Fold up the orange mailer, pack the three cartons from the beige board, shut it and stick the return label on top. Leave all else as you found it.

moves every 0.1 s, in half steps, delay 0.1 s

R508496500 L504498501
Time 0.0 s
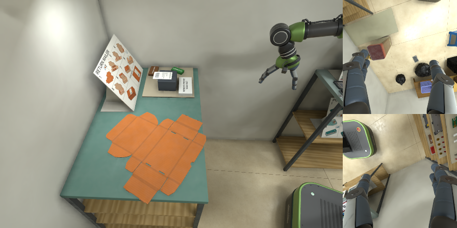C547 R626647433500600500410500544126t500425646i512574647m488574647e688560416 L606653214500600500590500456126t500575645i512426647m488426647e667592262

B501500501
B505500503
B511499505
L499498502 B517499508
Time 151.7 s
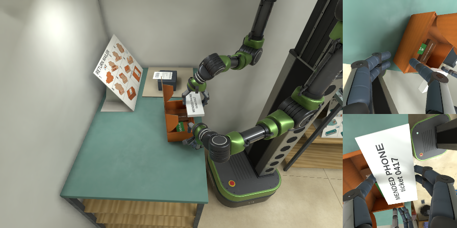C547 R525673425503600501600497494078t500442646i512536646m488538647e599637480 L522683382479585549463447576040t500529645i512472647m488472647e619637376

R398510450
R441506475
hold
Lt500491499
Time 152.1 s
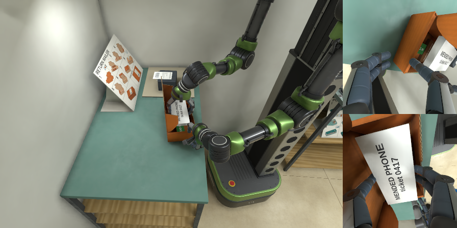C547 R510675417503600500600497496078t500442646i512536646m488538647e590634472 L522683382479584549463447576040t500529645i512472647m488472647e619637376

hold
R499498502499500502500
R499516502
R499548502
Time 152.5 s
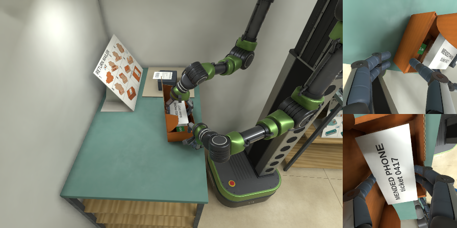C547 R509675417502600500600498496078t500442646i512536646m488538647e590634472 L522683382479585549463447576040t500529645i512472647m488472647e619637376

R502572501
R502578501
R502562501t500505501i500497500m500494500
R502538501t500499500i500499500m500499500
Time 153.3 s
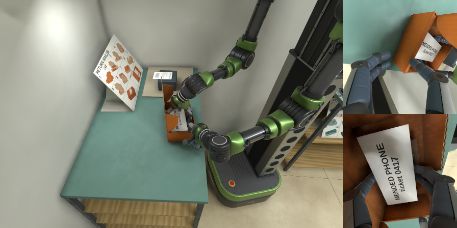C547 R509689417501600500600499496083t500439646i512538646m488540647e591635473 L522683382479585549463447576040t500529646i512472647m488472647e619637376

Rt500497500
Rt500498500i500502500m500502500
hold
hold
R504460501 L503514503
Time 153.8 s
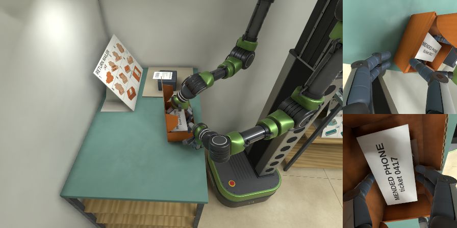C547 R509689417501600500600499496089t500437646i512541646m488544647e591635473 L522683382479585549463447576040t500529646i512472647m488472647e619637376

R508422502t500502500i500496501m500496500 L503516503
R514388502497498503500t500510500i500488501m500488500
R520374504493496509500t500511500i500488500
R525362507489494516500t500510500i500488500m500488500 L503516503t500490498
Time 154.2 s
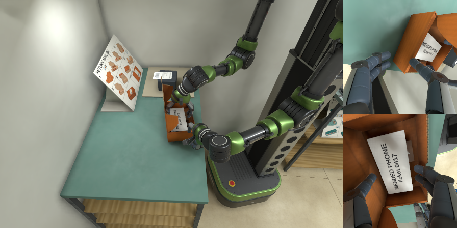C547 R511674417500600498600500497074t500444646i512533647m488535647e592635474 L522683382479584550463446576040t500530646i512472647m488472647e619637376

R526352510485492523500t500510500i500489500m500488500
R523346508482490528500t500510500i500495500m500489500
R514344508481488530500t500511500i500495500m500494500
R500346506484490529500t500511500m500496500
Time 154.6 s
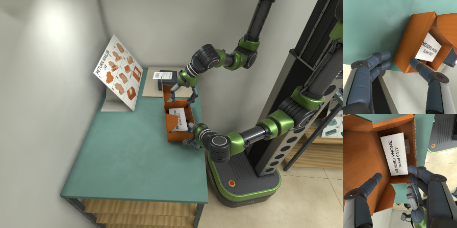C547 R514650418486598489599515502052t500455646i512524647m488524647e596636477 L522683383479584550463446576040t500530645i512472647m488472647e619637376

R482350503489492526500t500511500
R451364497496494522500t500512500
R420390490507496512500t500512500 Lt500489499
R388440483521498500500
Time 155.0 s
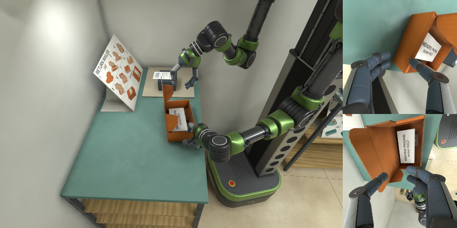C547 R508628417474595485596527505037t500468646i512522647m488522647e589634471 L522683383479584550463446576040t500530645i512472647m488472647e619637376

R377486480529500485500t500504499i500496499m500496499
R402508485525500484500t500504500i500499500m500500499
R444508492515500490500t500504499i500498499m500498499
Rt500508498i500496499m500497499
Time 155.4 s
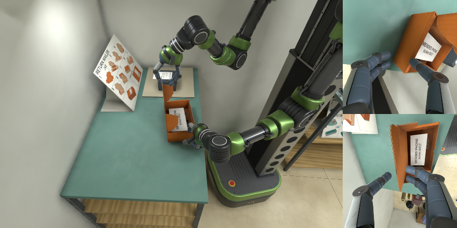C547 R492627415481598498598519508029t500474646i512521646m488521646e574627461 L522683382479584550464446576041t500530646i512472647m488472647e619637376

Rt500502500i500501500m500501501
Lt500488498
Ri500503501m500503501
R500512500
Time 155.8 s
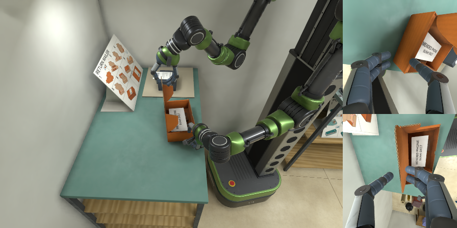C547 R491627415481598498598519508027t500477646i512521646m488521647e574626461 L522683383479584550464446576040t500530646i512472647m488472647e619637376

R498532501499500504500
R496552501t500505500i500495500m500494500
R493562502500500506500m500494500
R493556502t500506500i500494500 Lt500488498
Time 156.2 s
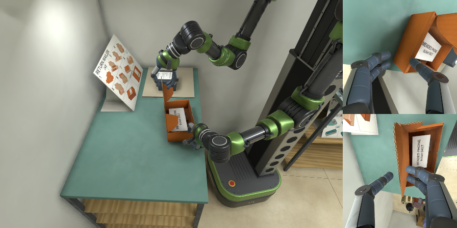C547 R491633415479598498597521508022t500480646i512519647m488518647e576628463 L522683383479584550464446576040t500529646i512472647m488472647e619637376

R496536501499500504500t500506500i500495500m500494500
Rt500505500i500495500m500494500
Rt500506500i500494500m500494500
Rt500506500i500494500m500494500
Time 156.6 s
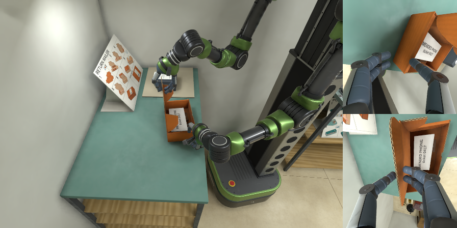C547 R490638415478597498597522508010t500486646i512513647m488512647e578629465 L522683383479584550464446576040t500529646i512472647m488472647e619637376

Rt500506500i500494500m500494500
Rt500506500i500494500m500494500
Ri500497499m500498499
Rt500509496i500494497m500493497
Rt500517490i500488493m500486493
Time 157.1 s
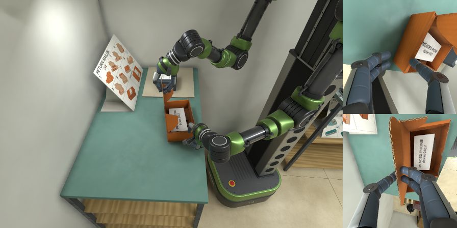C547 R490638415478597498597522508000t500491646i512508647m488508647e578629465 L522683383479584550464446576040t500529646i512472647m488472647e619637376

R502500501501500502500t500522486i500482491m500481490
R506500502500500515500
R514500502498500531500t500521488m500481490 Lt500487498
R520500504495500540500m500481491
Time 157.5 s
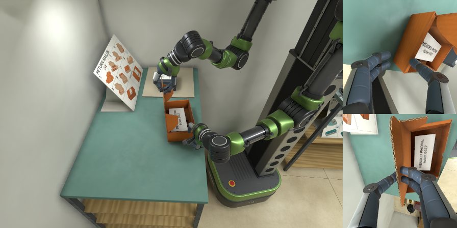C547 R491638415472596498596528508000t500492645i512507646m488507646e581631466 L522683383479584550464446576040t500529646i512472647m488472647e619637376

R522500504495500546500
R522502504495500548500
R522502502495500548500
R526504503495500548500
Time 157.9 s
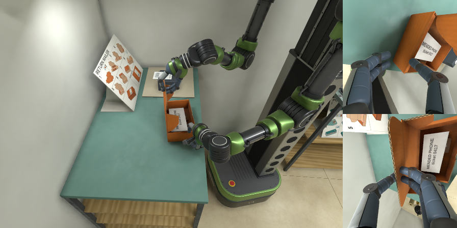C547 R493638415449586496586551507000t500492645i512507646m488507646e593635474 L522683382479584550464446576040t500529646i512472647m488472647e619637376

R532508505495500548500
R536510504497500549500
R538514505497500549500 Lt500488498
R540520505497500549500
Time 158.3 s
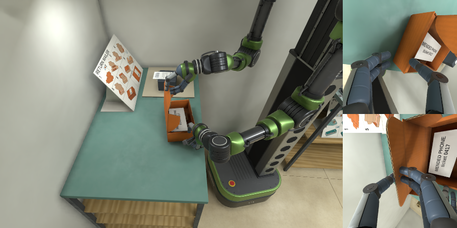C547 R498639416428570494569572505000t500491646i512507646m488507646e604637483 L522683382479584550464446576039t500529646i512472647m488472647e619637376

R540526505495500546500
R536536504496500545500
R524542503497500541500t500524486i500485493m500483492
R496546501498500537500
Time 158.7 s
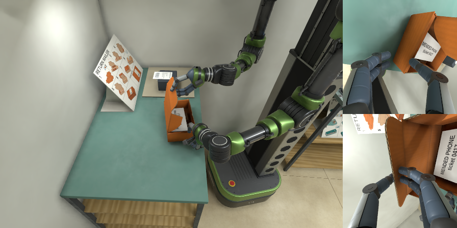C547 R504642416413549493549587503000t500490646i512505645m488505646e610637491 L522683382479584550463446576039t500529646i512472647m488472647e619637376

R467550499497500532500i500487494m500486493
R447552497497500532500
R443548496497500532500
R457538496499500525500
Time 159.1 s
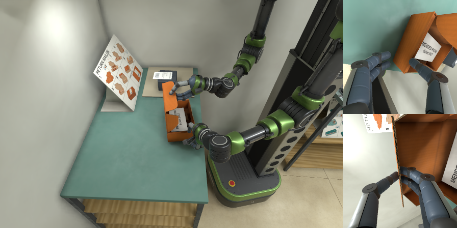C547 R499648416406532492532595502000t500492644i512506646m488506646e609638489 L522683383479584550463446576039t500529646i512472647m488472647e619637376

R475524499498500514500t500521489i500485492m500483492
hold
R494508500 Lt500489498
hold
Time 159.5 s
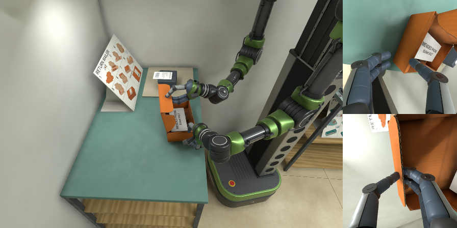C547 R496650416404525491525597502000t500493644i512506646m488506647e607638487 L522683383479584550463446576039t500529646i512472647m488472647e619637376

hold
R500500500500500500500
hold
hold
Rt500520490i500483491m500482490
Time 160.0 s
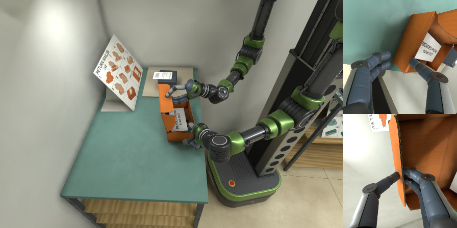C547 R496650416404525491525597502000t500493644i512507646m488507647e607638487 L522683383479584550463446576039t500529645i512472647m488472647e619637376

hold
Rt500514493i500488494m500487493
Rt500504498i500496498m500496498
Rt500499500i500501500m500501500
Rt500498500i500502500m500502500
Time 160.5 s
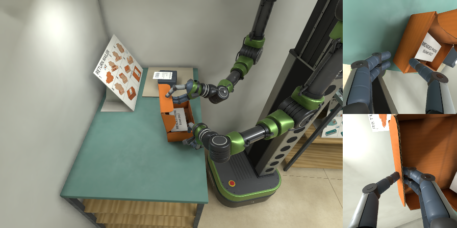C547 R496650416404525491525597502000t500492644i512507647m488507647e607638487 L522683383479584550463446576039t500529645i512472647m488472647e619637376

Rt500497500i500504500m500504500
Rt500497500i500506500m500506500
Rt500486500i500514500m500515500 Lt500490498
Rt500478500i500518500m500518500
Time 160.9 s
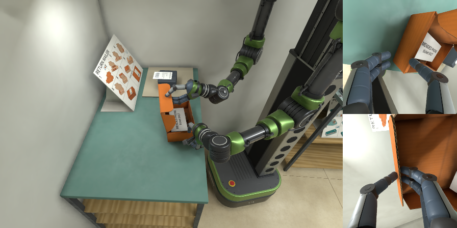C547 R496650415404525490525597502008t500486645i512511647m488511647e607638487 L522683383479584550463446576039t500529645i512472647m488472647e619637376

Rt500477500
Rt500485500
R498500501t500500501
Rt500506501
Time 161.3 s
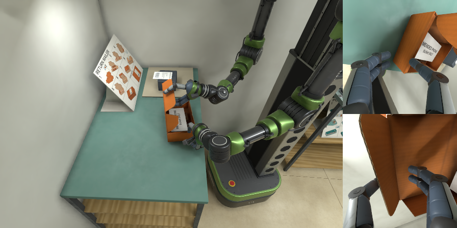C547 R496650415404525491525597502047t500463645i512527647m488527647e607638487 L522683382479584550463446576040t500529645i512472647m488472647e619637376

Rt500507501
Rt500504500
hold
hold
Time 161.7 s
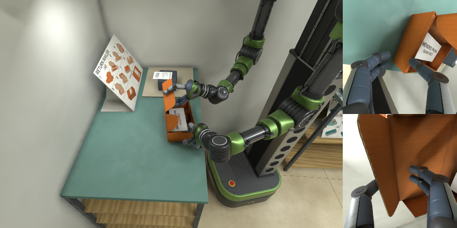C547 R496650415404525491525597502041t500470646i512528647m488528647e607638487 L522683383479584550463446576040t500529645i512472647m488472647e619637376

R532474505502502480500
R560448509503502461500
R566430508506502443500 Lt500490499
R548430505506500435500
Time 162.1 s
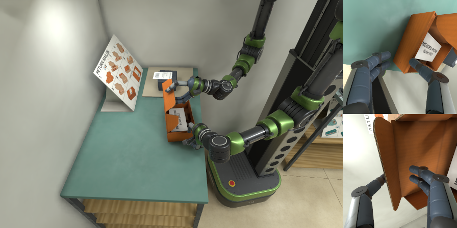C547 R502644417409540493540591502041t500470646i512528647m488528647e610638491 L522683383479584550464446576040t500529645i512472647m488472647e619637376

R521438500507498431500
R501446496507496429500 Lt500489499
R485454494508496427500
R475460493509496426500
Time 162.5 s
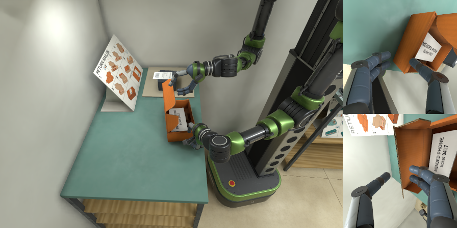C547 R504636417430572495572570504041t500470646i512528647m488528647e605637485 L522683383479584550463446576040t500530646i512472647m488472647e619637376

R467466493507496425500
R463472492507496425500
R456484494507496425500
R452498495507498425500
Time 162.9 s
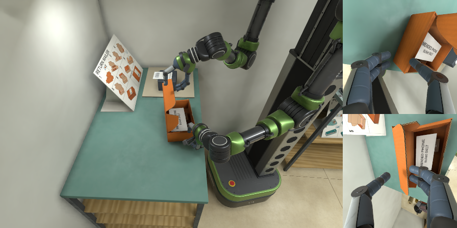C547 R499632416465594497593535507041t500470646i512528647m488528647e587633469 L522683382479584550464446576040t500530646i512472647m488472647e619637376

R447516495507498425500 Lt500488498
R449530496507498429500
R471540500505500445500
R499546502502500463500
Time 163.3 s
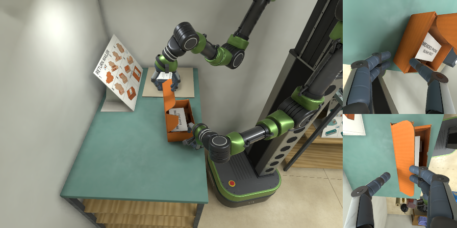C547 R492636415504600501600496508041t500470646i512528647m488528647e568623460 L522683382479584550464446576040t500529646i512472647m488472647e619637376

R527552506
R544556506500500494500
R550562506499500504500 Lt500488497
R551564504499500512500
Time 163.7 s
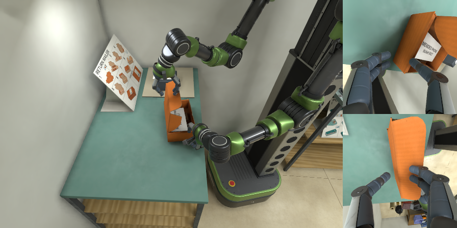C547 R498645416511599501599489508041t500470646i512528646m488528647e571626462 L522683383479584550464446576040t500529646i512472647m488472647e619637376

R553564505498500520500
R557564506499500527500 Lt500489498
R560562507497500534500
R562562507496500543500
